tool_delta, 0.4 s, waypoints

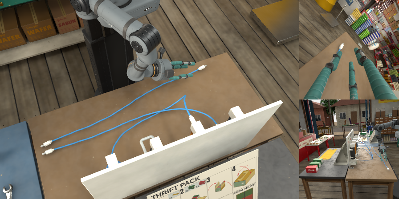R 202 1114 831, 85 41 34, 36 -91 18, 50. Base. Camera 1201, 1 86 51, 100 -1 0

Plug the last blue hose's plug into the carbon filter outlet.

R512484534502518494500 B500500500
